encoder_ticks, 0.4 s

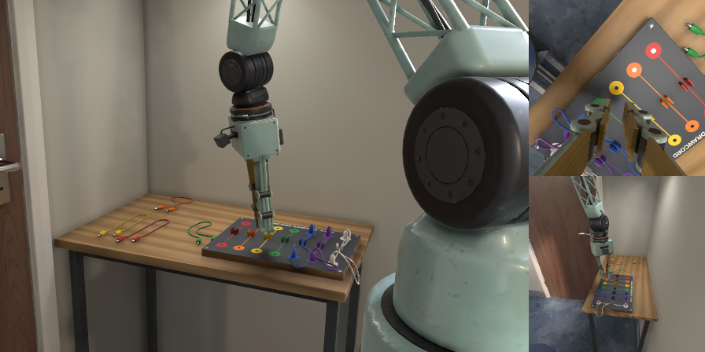R joints 46 40 121 -26 20 123, 447 -502 894, -10 -11 -99, 59 -81 3, 20. Torso joints 162. Base. Camera 85 531 1284, 32 -91 -25, -94 -34 3
2568,2504,3424,1749,2280,3447,20,162,0,0,2048

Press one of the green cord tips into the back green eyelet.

2555,2528,3342,1880,2304,3000,20,162,0,0,2048
